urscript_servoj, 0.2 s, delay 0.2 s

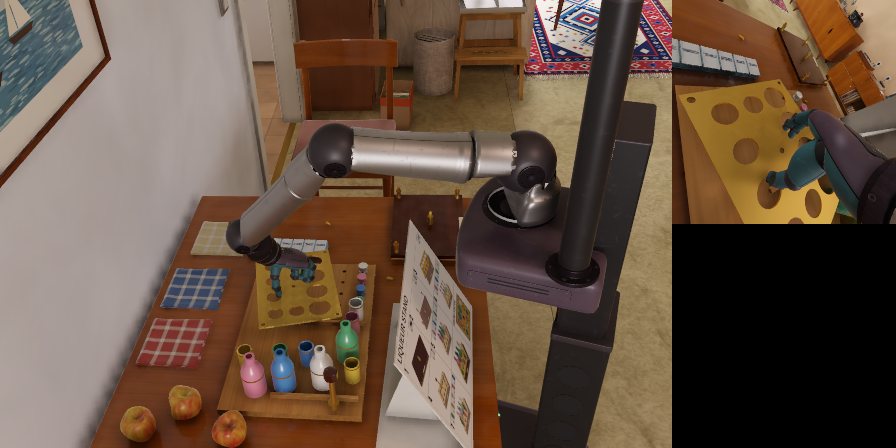R joints -24 81 -19 60 -2 67 137, 566 47 85, -2 7 -100, -50 -86 -5, 65, tips 15 8 125, 23 92 126, 7 84 125, -10 42 56, -22 42 51. Torso joints 838. Base. Camera -72 1106 1200, 34 -72 -61, -92 -38 -7
servoj([-0.4227, 1.4182, -0.3382, 1.0550, -0.0329, 1.1624, 2.3864])
rq_move(83)
set_thumb([0.015, 0.008, 0.125])
set_index([0.023, 0.092, 0.126])
set_middle([0.007, 0.084, 0.125])
set_ring([-0.010, 0.042, 0.056])
set_little([-0.022, 0.042, 0.051])
set_torso([0.838])
set_base([0.000, 0.000, 0.0000])

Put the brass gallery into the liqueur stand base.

servoj([-0.4670, 1.2721, -0.3887, 1.4113, -0.1958, 0.8105, 2.1769])
rq_move(121)
set_thumb([0.016, 0.020, 0.124])
set_index([0.023, 0.086, 0.126])
set_middle([0.007, 0.079, 0.124])
set_ring([-0.010, 0.043, 0.056])
set_little([-0.021, 0.042, 0.051])
